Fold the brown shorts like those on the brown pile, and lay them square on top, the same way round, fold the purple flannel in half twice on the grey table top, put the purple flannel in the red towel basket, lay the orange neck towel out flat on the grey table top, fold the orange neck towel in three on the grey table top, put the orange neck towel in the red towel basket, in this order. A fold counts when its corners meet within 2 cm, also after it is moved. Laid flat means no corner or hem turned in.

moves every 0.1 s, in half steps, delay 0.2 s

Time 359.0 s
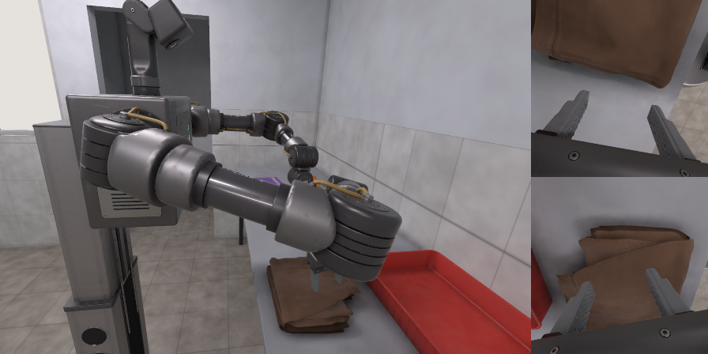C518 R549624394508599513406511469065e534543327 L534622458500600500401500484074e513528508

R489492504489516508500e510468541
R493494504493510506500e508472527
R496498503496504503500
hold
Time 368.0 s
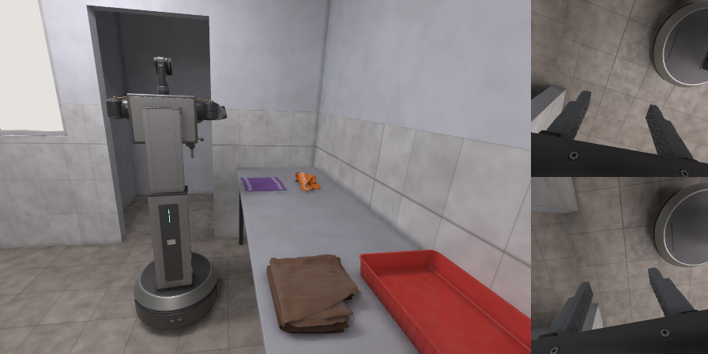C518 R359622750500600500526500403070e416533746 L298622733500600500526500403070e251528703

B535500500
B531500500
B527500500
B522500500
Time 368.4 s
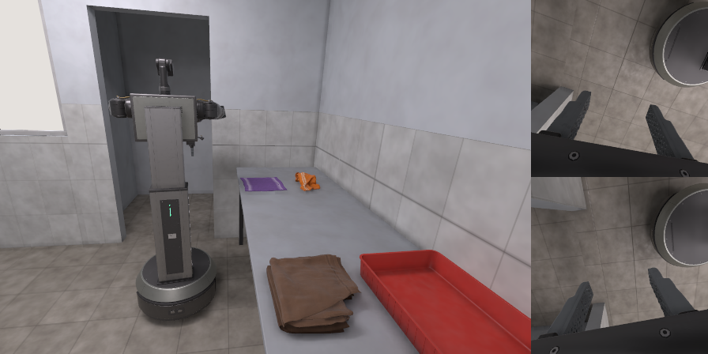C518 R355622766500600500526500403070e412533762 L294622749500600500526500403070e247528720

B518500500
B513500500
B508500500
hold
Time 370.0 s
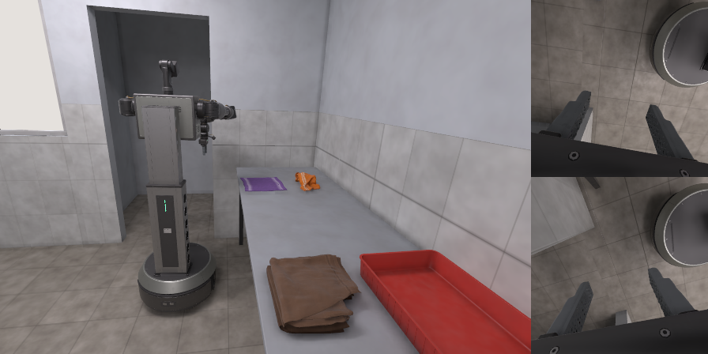C518 R381622778500600500504500400070e433534765 L317622775500600500503500400070e263528757

R502500498 B513499427
B514499424
B514499421
B515499417
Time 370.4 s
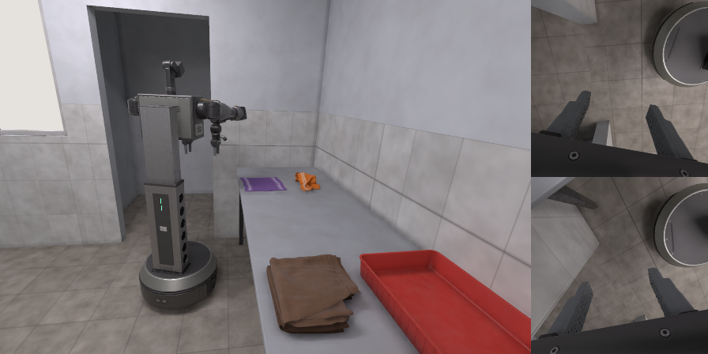C518 R407622775500600500483500401070e455533751 L344622785500600500482500402070e286528778

B515499415
L502498500 B516499414
B516499413
B516499413
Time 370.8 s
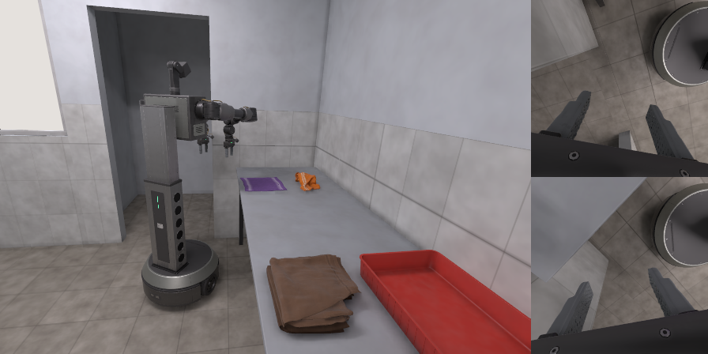C518 R436622764500600500460500409070e476534730 L377622789500600500459500409070e318528796

R500498498 B516498412
B516499414
B516499416
B515499417
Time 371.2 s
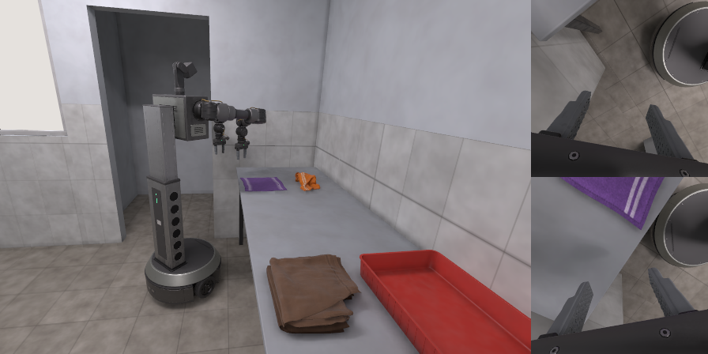C518 R462622745500600500437500422070e493534702 L412622785500600500437500423070e357528806

B515499419
B514499422
B514499427
B513499430
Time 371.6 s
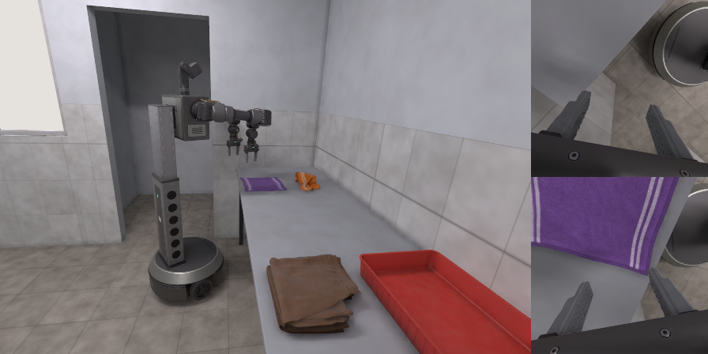C518 R482622722500600500421500439070e501533673 L443622772500600500420500440070e395528807

L498500500 B512499434
B511499440
B510499445
B509499451
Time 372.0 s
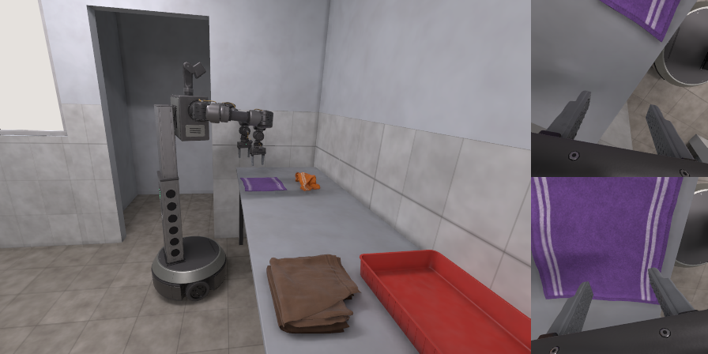C518 R494622700500600500410500456070e503533647 L466622757500600500410500457070e427528800

R498500502 B508499457
B507499464
L498500502 B506499470
B504499476
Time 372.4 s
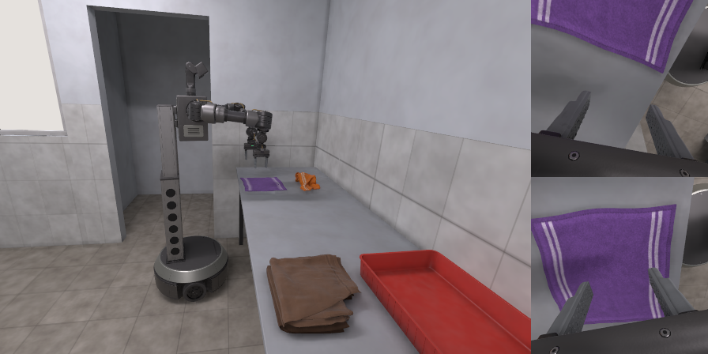C518 R499622683500600500405500469070e501533628 L480622743500600500404500471070e448528791

B503499483
R498498502 L496498503 B502499490
hold
hold
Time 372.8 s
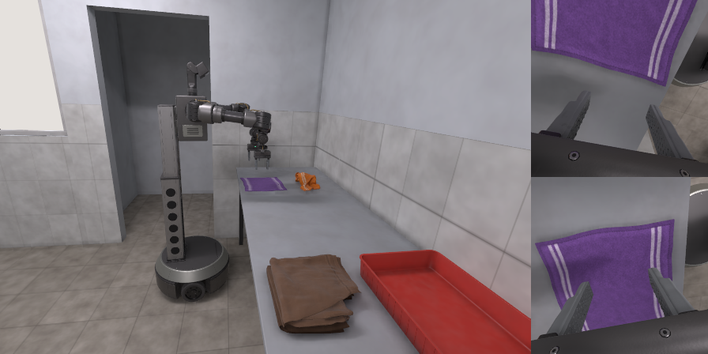C518 R501622675500600500403500476070e498534619 L485622737500600500403500477070e458528785

hold
hold
hold
R504508497 L505508497 B500500500
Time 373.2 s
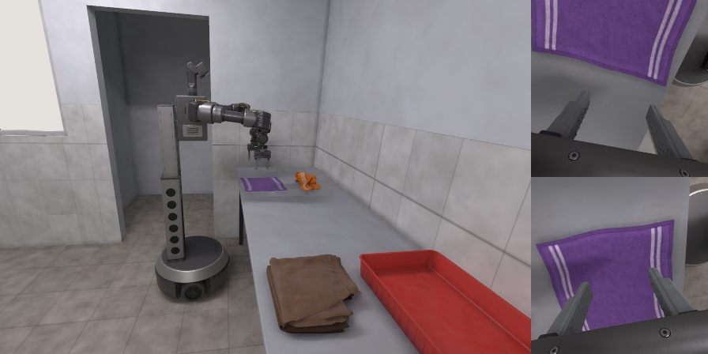C518 R501622676500600500403500476070e498533619 L485622737500600500403500477070e459528785

R509518494e500498500 L511518496
R516536489500502500500e500500500 L521536492
R525550485500502500494e498514498 L530552486500502500494
R529564482500502500500e495534497 L537566482
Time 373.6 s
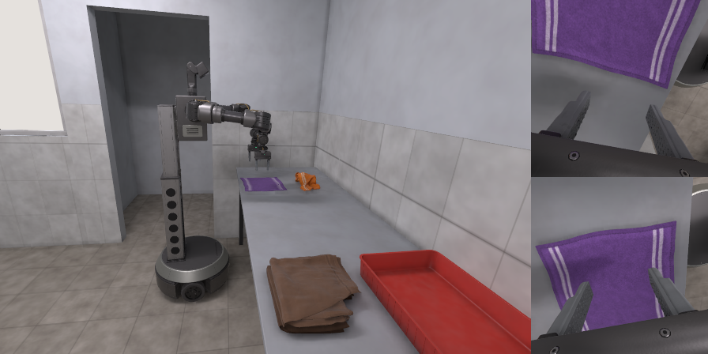C518 R502624675500600500403500476070e498534619 L487624736500600500403500477070e459529784

R531572481500502500500e493544497 L542570483500502500500
R527572482500502500500e494542501 L536570485
R522566487500502500494 L528566488500502498494
R513560493 L517560493
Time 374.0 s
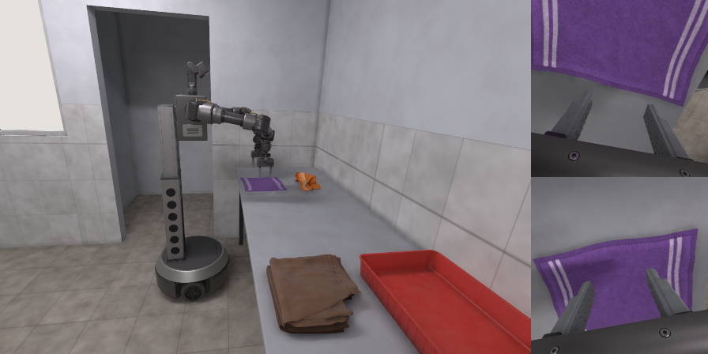C518 R508637671500600500403500477064e498539619 L494637733499600500402499478064e462537777

R505558497500502500500 L510556498
R502554500 L502552500
R502550498 L500552498
R500542500 L500544500
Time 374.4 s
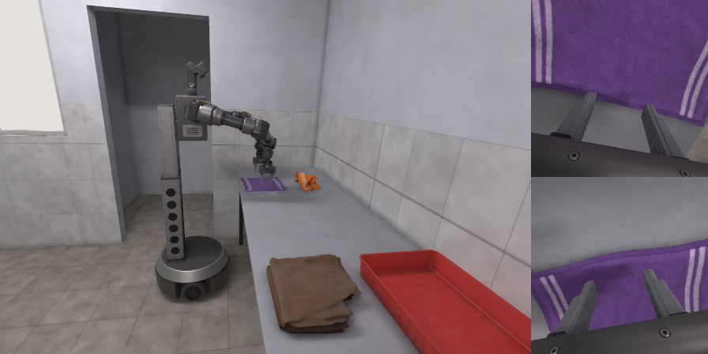C518 R510649670499600500402499479058e496546620 L497648732500600500402500479058e462545770

R500534500 L500536500
R500526500 L500526500
R500520500 L500520500
R500514500 L500512500
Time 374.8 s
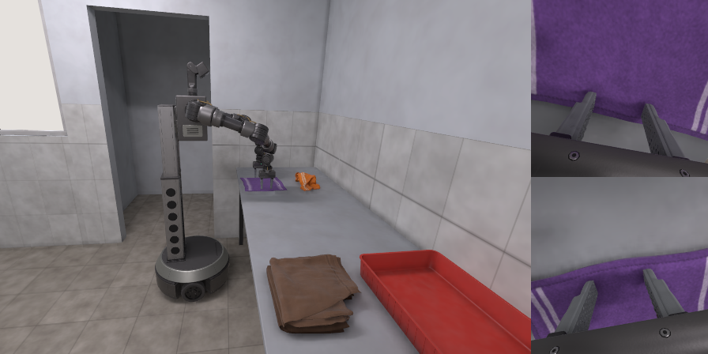C518 R511657670499600500402499479058e495552622 L497657732500600500402500479058e461552767

R500508500 L500508500
R500506500 L500506500
hold
hold
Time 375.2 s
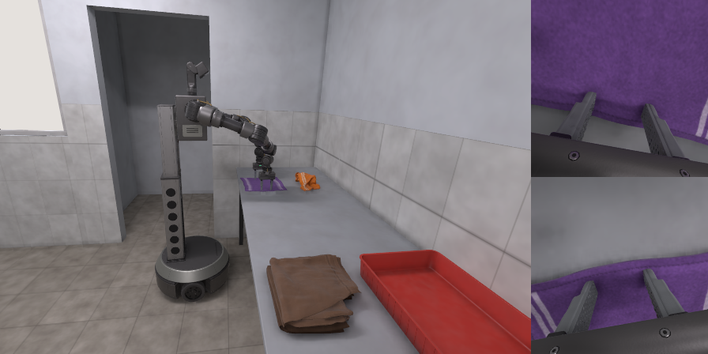C518 R510659670500600500402500479058e494554623 L497659732500600500402500479058e461554766

R500506500500500500493 L500506500500500500493
hold
hold
hold
R500506500 L500504500
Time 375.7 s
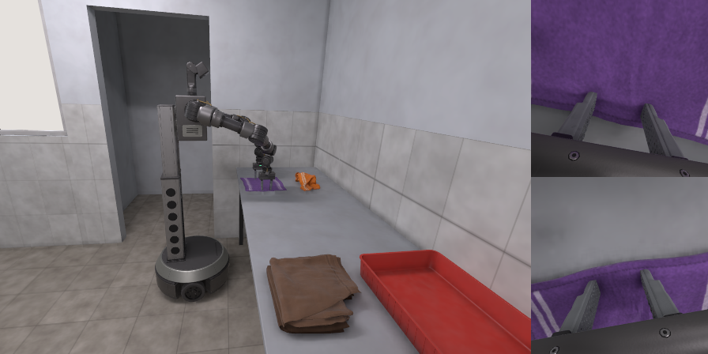C518 R510659670500600500402500479051e494554623 L497659732500600500402500479051e461554766

hold
R500506500500500500493 L500506500500502502494
hold
L500504500500500500500
hold
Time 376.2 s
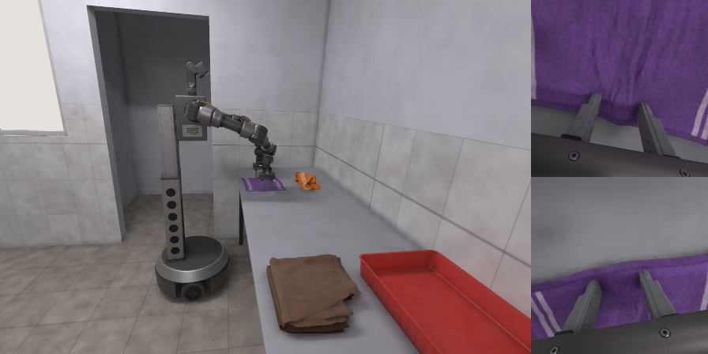C518 R510659670500600500402500479045e494554623 L497659732500600500402500479045e461554766

R500506500500500500494 L500504500500500500493
hold
hold
hold
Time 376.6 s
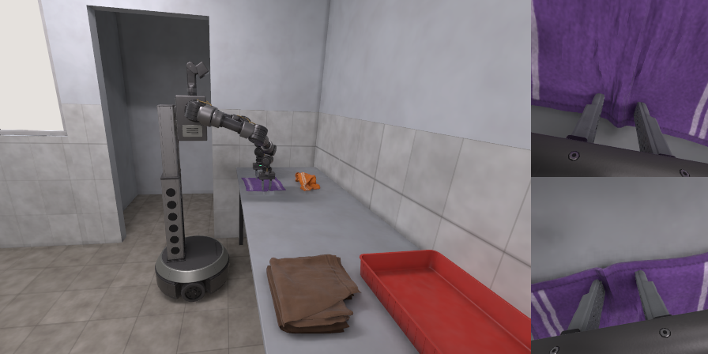C518 R510659670500600500402500479039e494554623 L497659732500600500402500479039e461554766

R500506500500500500493 L498504500500500500493
hold
hold
hold
R500506500500500502493 L500504500498500502494
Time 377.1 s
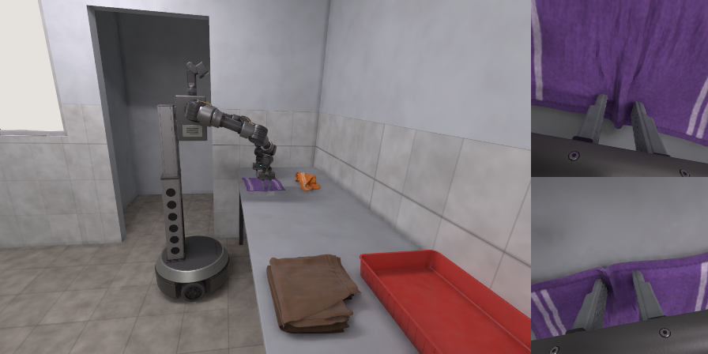C518 R510659670500600500402500479032e494554623 L497659732501600500402501479032e461554766

hold
hold
hold
R500506500500500500493 L500504500500500500493
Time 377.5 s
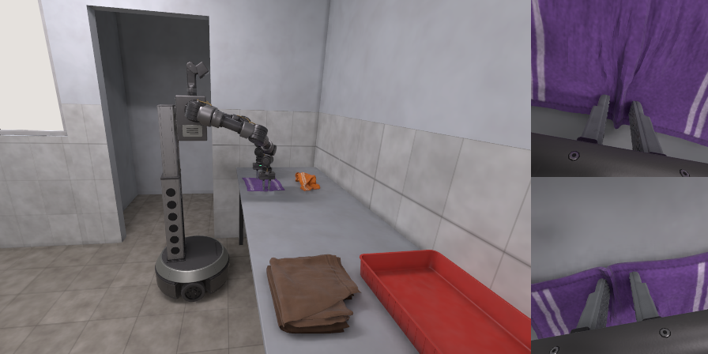C518 R510659670500600500402500479026e494554623 L497659732500600500402500479026e461554766

hold
hold
hold
R500506498500500500492 L498504502500500500493
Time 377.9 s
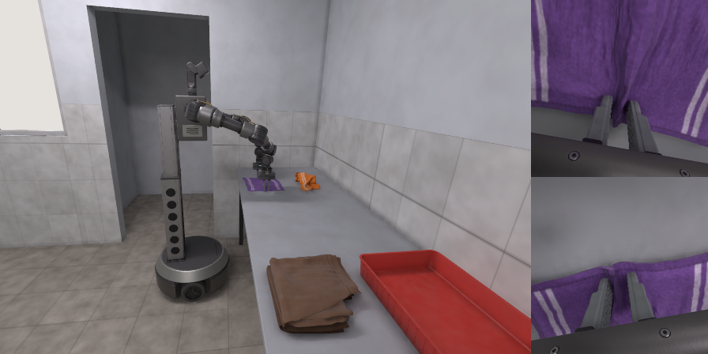C518 R510659670500600500402500479020e494554623 L497659732500600500402500479020e461554766

hold
hold
hold
R500506498500502500493 L500504502502500502495
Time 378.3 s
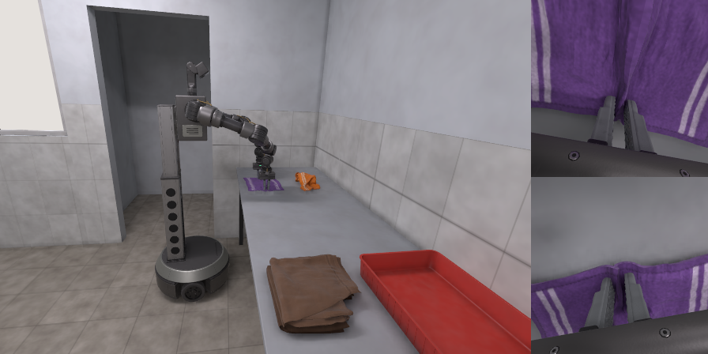C518 R510659670500600500402500479015e494554623 L497659732500600499402500479013e461554766

hold
hold
hold
hold
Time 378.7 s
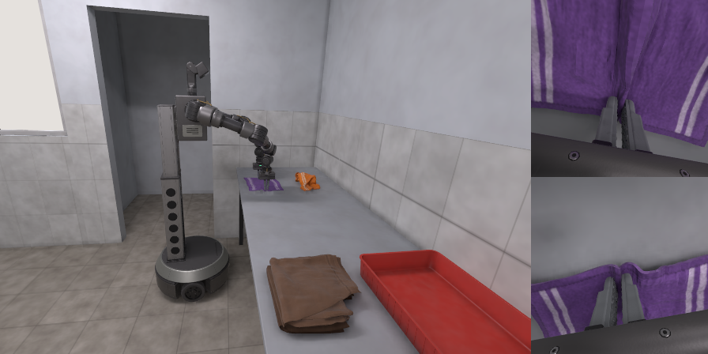C518 R510659670501600500402501479007e494554623 L497659732500600500402500479008e461554766

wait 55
R500498498500500500500 L500498502500500498500
R502490498 L500488502
R504474499501500496500 L503472504501500496495
R509458502502500491500 L506456501503500493500
R511444502502500489500e511458484 L511444502502500489500e509456523
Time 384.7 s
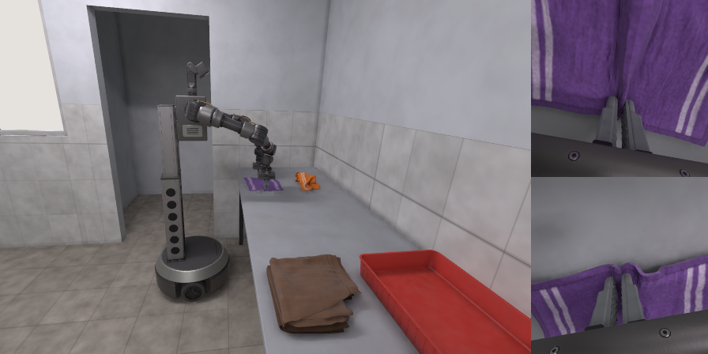C518 R510658670500600500402500479007e494554622 L497658732501600500402501479007e461553767

R515438501502500489500 L515440503502500489500
R519438504502500489500 L520438506502500489500
R522442506502500489500 L524440505502500489500
R526444505502500487500 L524444505504500487500
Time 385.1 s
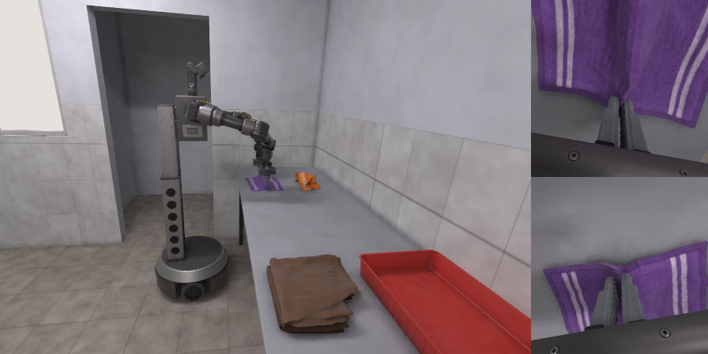C518 R513648670507600502402507479007e496547619 L499648732507600501402507480004e462546771

R526446505504500487500 L527448505503500485500
R530448508503500485500 L530450506503500485500
R536450507503500485500 L536450509503498485500
R543452510503500485500 L543452510503500485500
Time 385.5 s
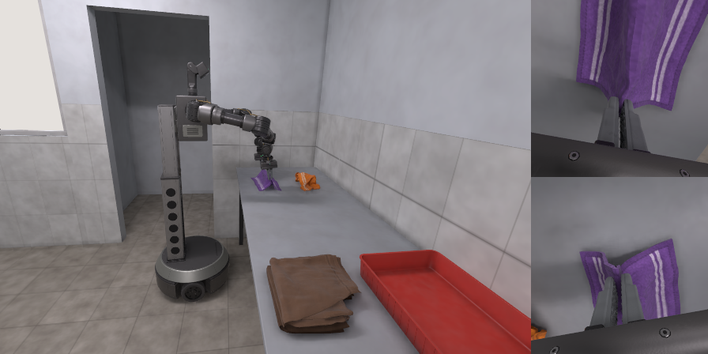C518 R517637671515599503403515479007e497540616 L504637733515599503403515480004e462538774

R547454509503500485500 L549454510503500483500
R553456512503500483500e503472504 L553456510503500483500
R555460511503500483500e503472504 L555458511505500483500
R553464512503500485500e502478508 L553464512505500485500
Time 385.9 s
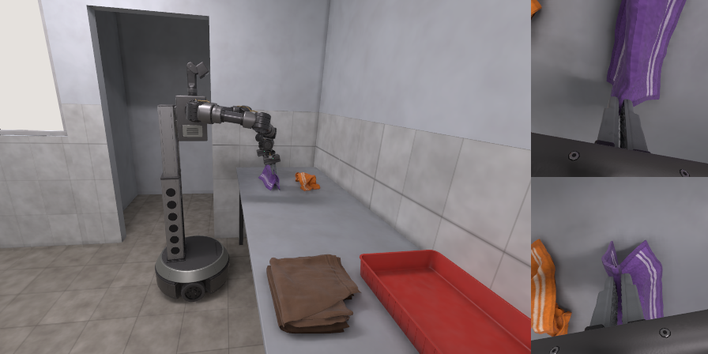C518 R525628673524597506405525480007e498534615 L512628735524597505405525480004e463533775

R549470510504500487500e501482506 L549470510504500487500
R538478509502500489500 L536480507502500489500
R526486505 L524486505
L511492502
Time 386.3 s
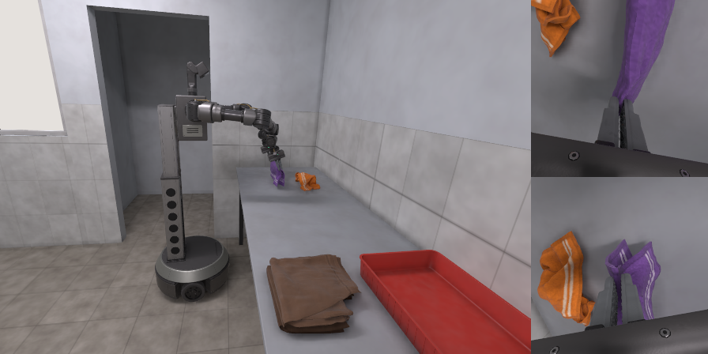C518 R535621675534594507408535480007e499530616 L522621737534594508408535481004e463528774

L504496501500500498500
hold
hold
hold
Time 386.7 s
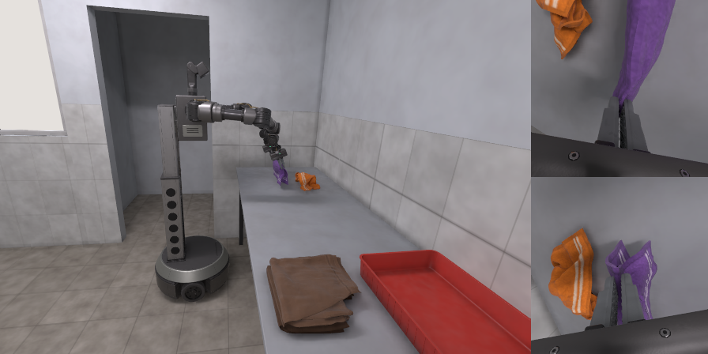C518 R539619676536593508409537481007e499529617 L525619738536593508409537481004e463528774

hold
hold
hold
hold
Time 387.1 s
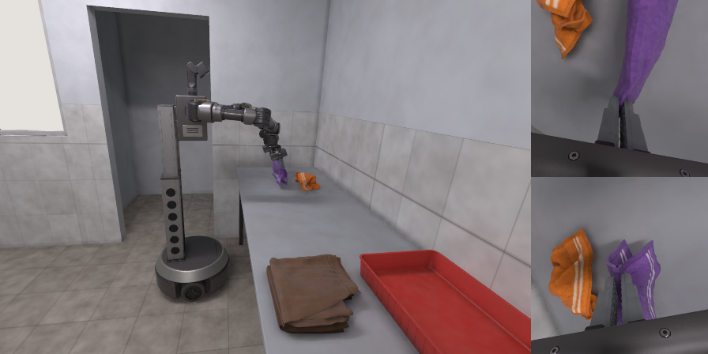C518 R539619676536593508409537481007e499529617 L525619738537593508409537481004e463528774

hold
hold
hold
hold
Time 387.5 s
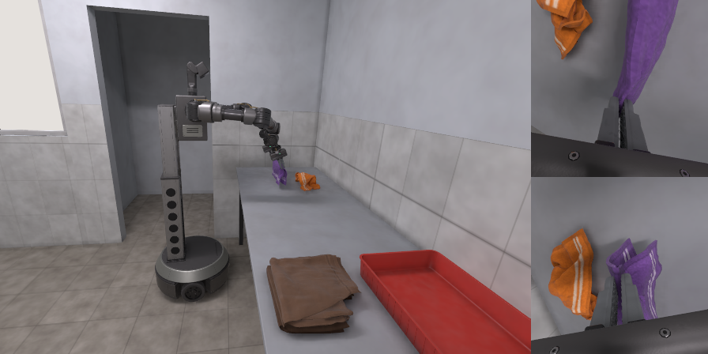C518 R538619676536593508409537481007e499529617 L525619738537593508409537481004e463528774

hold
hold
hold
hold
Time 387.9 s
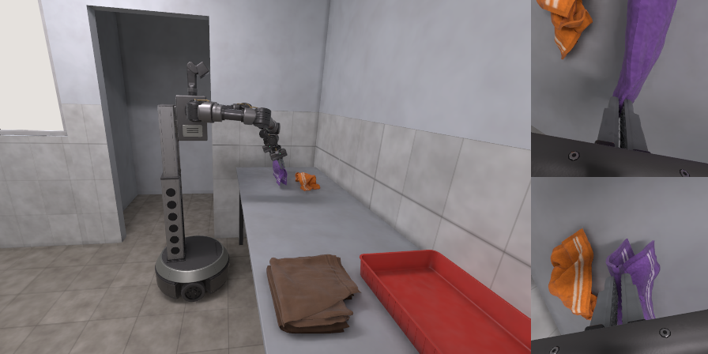C518 R538619676536593508409537481007e499529617 L525619738537593508409537481004e463528774

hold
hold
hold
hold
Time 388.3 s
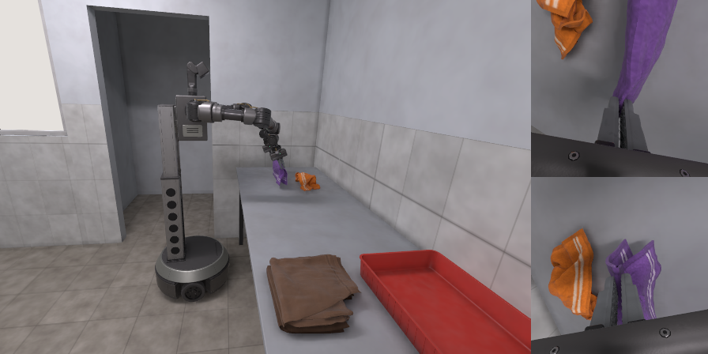C518 R538619676536593508409537481007e499529617 L525619738537593508409537481004e463528774

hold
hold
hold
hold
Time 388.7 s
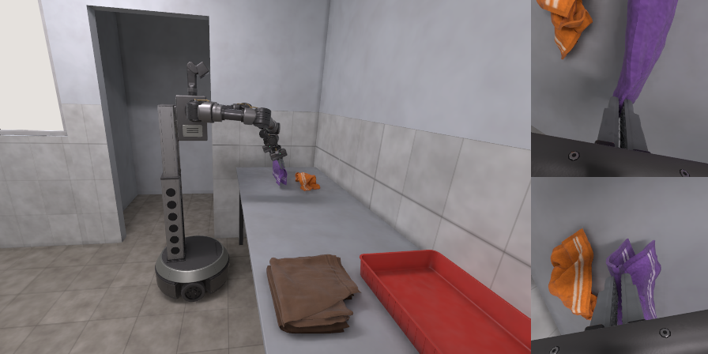C518 R538619676536593508409537481007e499529617 L525619738537593508409537481004e463528774

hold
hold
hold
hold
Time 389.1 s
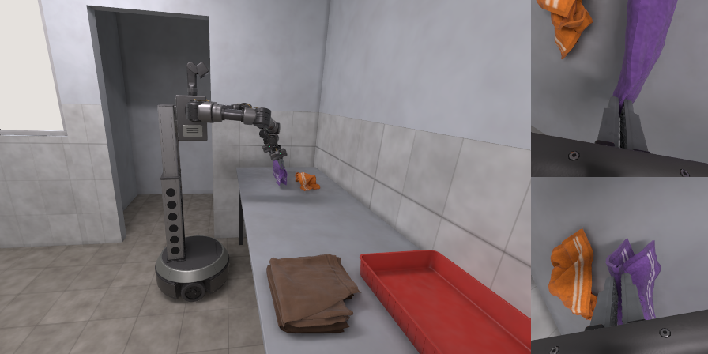C518 R538619676536593508409537481007e499529617 L525619738537593508409537481004e463528774

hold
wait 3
R500502500 L500504500
R500508500502500498500 L500508500
R498516500 L498516500502500498500
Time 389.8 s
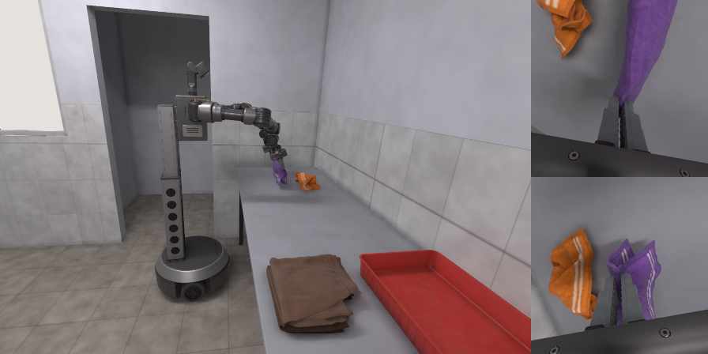C518 R538619676536593508409537481007e499529617 L525619738537593508409537481004e463528774

R498524498501500496500 L498522498501500496500
R496528499 L495528497501500496500
R491528498501500496500 L491530498501500494500e498514502
R485524497501500496500 L487524498
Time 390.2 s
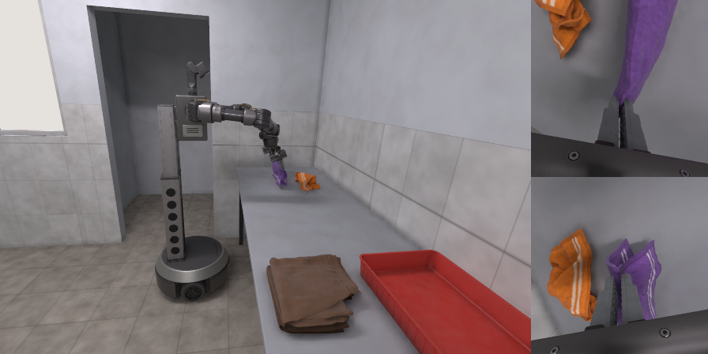C518 R538622676538592508410538481007e498531617 L525622738538592508410538481004e463530774

R481520496501500494500 L481518496501500494500
R471514496501500494500 L470514494
R462512491501500496500 L460514492501500496500
R453510489501500496500 L451512491501500496500
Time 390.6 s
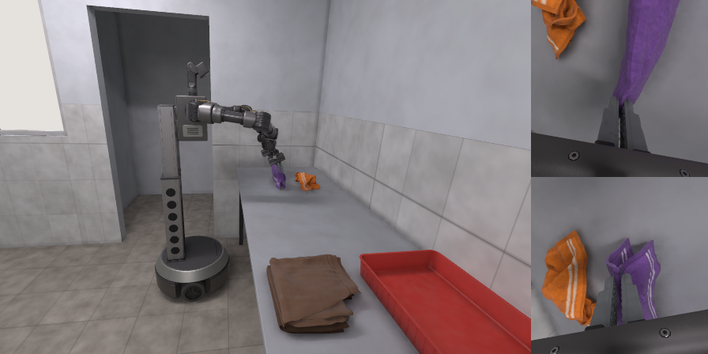C518 R536627675540591509411541481007e498535616 L523627737540591509411541481004e463532774

R447510488501500496500 L447510490501500494500
R445510489501500496500e498508490 L447510488
R447512488501500496500e498508492 L449510490501500496500
R453514489501500494500 L451514490503500493500
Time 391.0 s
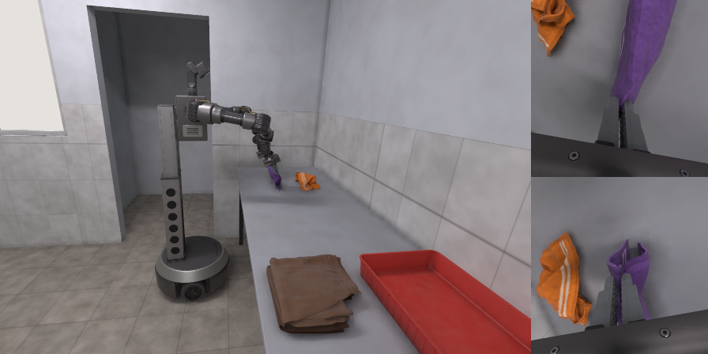C518 R528629673543590509412544481007e498537612 L514629736543590509412544481004e462534777

R458518492502500491500 L455518491502500491500
R462522493502500489500 L462524491502500489500
R464526493502500487500 L466526493504500487500
R464530493502500487500 L466530493503500485500e500530488
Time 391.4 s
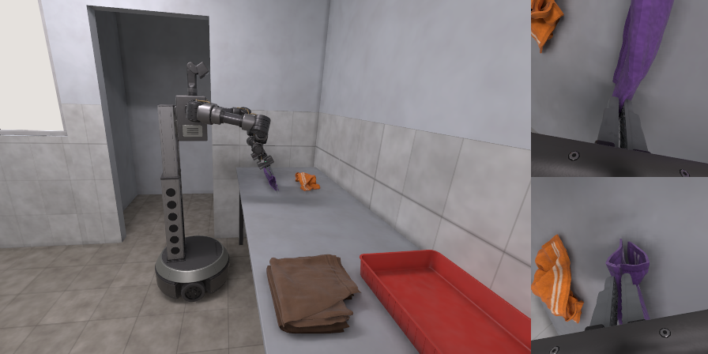C518 R518632672547588510414548482007e497540611 L505632734547588510414548481004e461537778

R466534493503500485500 L466532493503500485500
R468534492503500485500 L468534494503500485500
R470534494503500485500 L470534492504500487500
R468532494504500487500 L470534494504500487500
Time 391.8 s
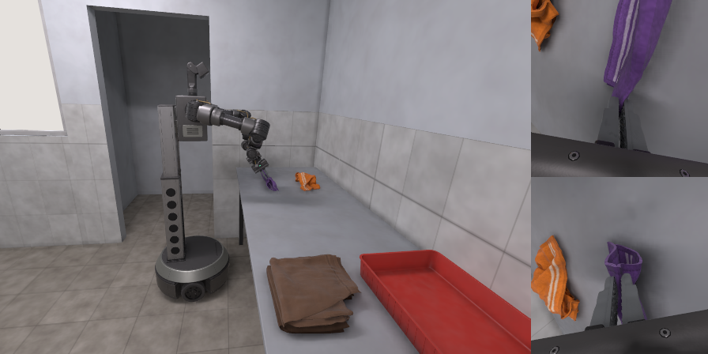C518 R511637670555583512419556483007e496547612 L498637732555583512419556482004e461543777

R468532494504500487500e489534506 L470530494504500487500
R470528494502500487500 L471528496504500487500
R470526494502500489500 L470526494502500487500
R472526493502500489500 L472526493502500487500
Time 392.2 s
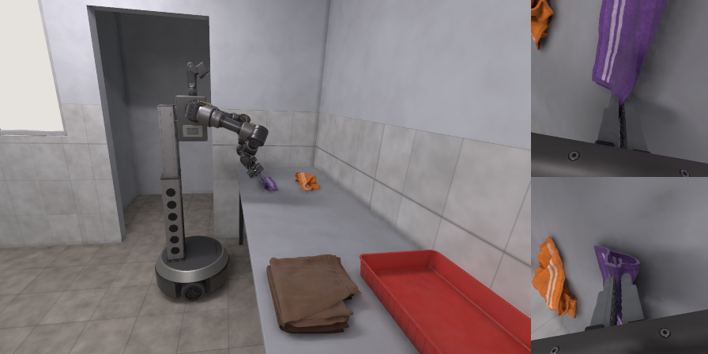C518 R506644669562577513424563484007e494555612 L492644731562578513424563484004e459552774

R472524493502500489500 L470526494502500489500
R472524493502500489500 L473524495502500489500
R473524495502500491500 L473524495502500489500
R474522495502500489500 L474522495502500489500
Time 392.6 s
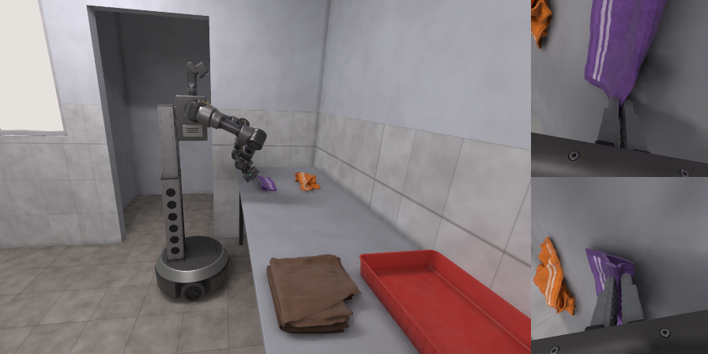C518 R500649668567572514429569485007e492560614 L487649730567573514429569485004e457560771

R474522495502500489500 L474522495504500489500
R476520495502500491500 L477520497502500491500
R481516498503500493500 L481518496502500491500
R485512497501500496500 L487512496
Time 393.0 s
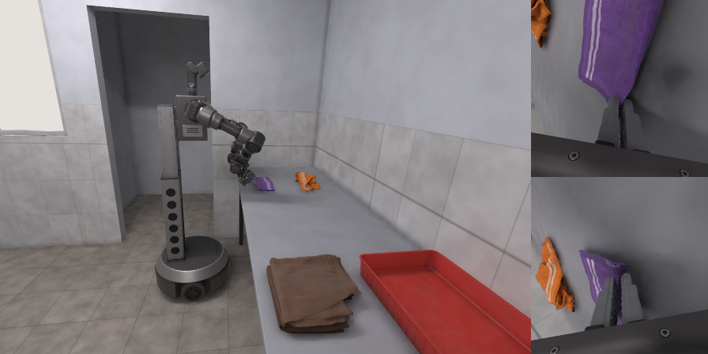C518 R495654666572568515434574486007e490565619 L482653729572568515434574486004e453568769

R491508498499500496500 L491508498501500496500
hold
R498500500
hold
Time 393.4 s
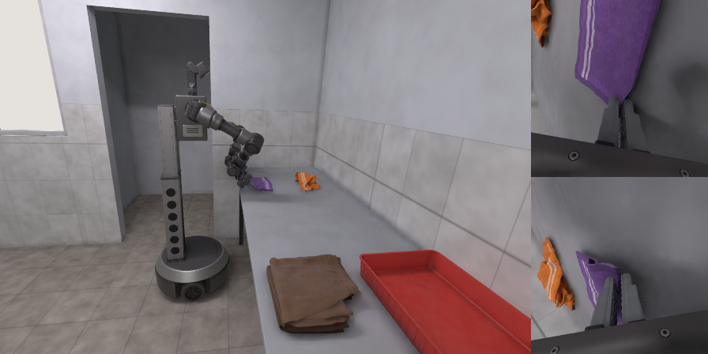C518 R492656666575565516437576487007e488568622 L479656728575565516437576486004e451573768

hold
R500500500
R502498502502500500510 L502496500500500500513
R507492503 L506490501
R511486502500500500526 L509486502500500500530
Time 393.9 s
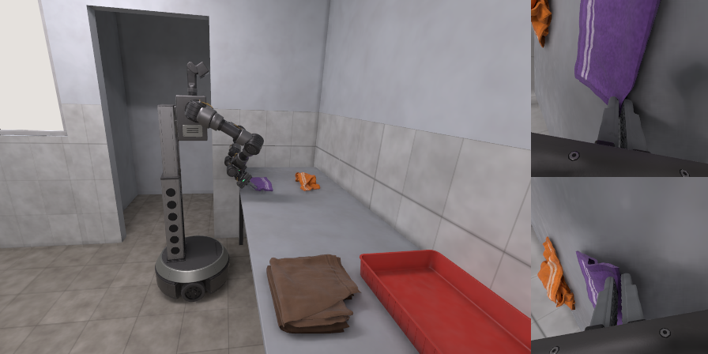C518 R492656666575564516437577486007e488568621 L479656728575564516437577486004e451573768

R513484502 L511486504
R508490500 L511488502
R506494501
hold
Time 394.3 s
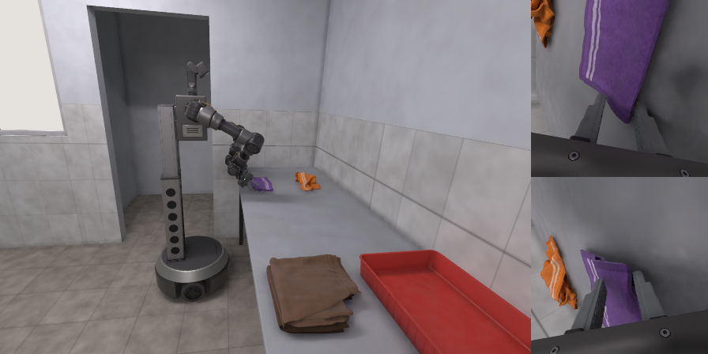C518 R493654666575564516437577487034e489567620 L480654728575565516437576486034e451572769

R500498500
hold
hold
L500500500
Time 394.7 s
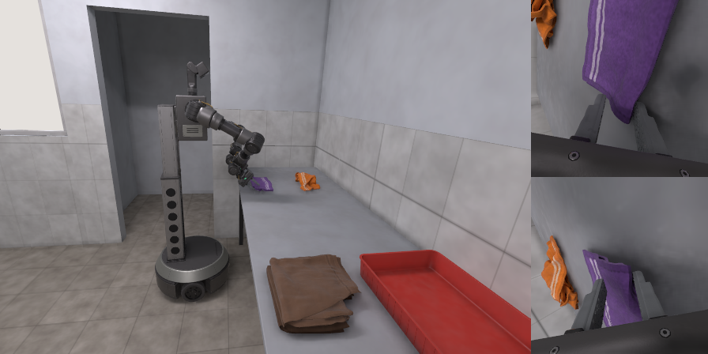C518 R494653666575564516437577487034e489566620 L481653728575564516437576486034e451572770

hold
R494500499 L494500501
R487500498 L487498498
R477496497 L475498497
R471492496 L468494494
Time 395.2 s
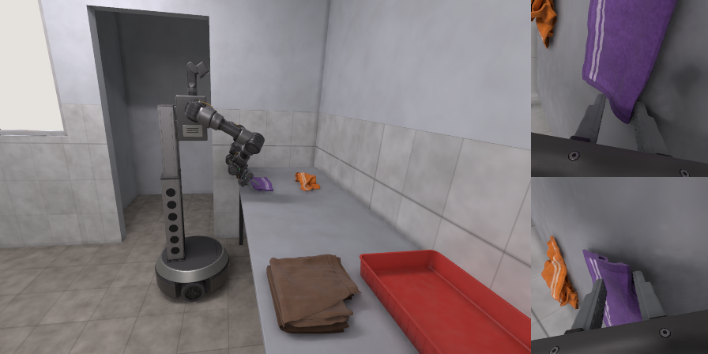C518 R493653666575564516437577487034e489566620 L480653729575564516437576486034e451572770

R469488496 L469490496
R475482497 L477480497
R488464500 L489462498e449534549
R500448500 L500446500e441534553
